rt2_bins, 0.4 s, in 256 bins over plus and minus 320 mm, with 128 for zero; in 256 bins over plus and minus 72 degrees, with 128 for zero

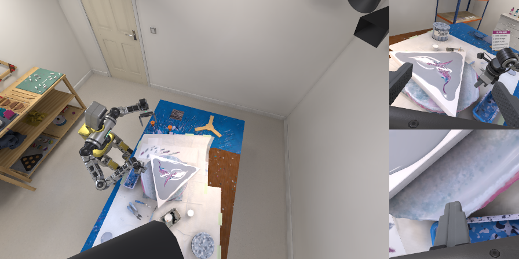R 495 -174 920, 23 3 -97, 12 -99 0, 0. L 448 160 1219, 58 -76 -29, -79 -61 1, 110. Base. Camera 986 -613 2489, -9 55 -83, 96 27 7

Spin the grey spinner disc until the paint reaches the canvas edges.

0 157 195 110 141 113 133 255 128 128 128 128 128 128 0 128 128 128
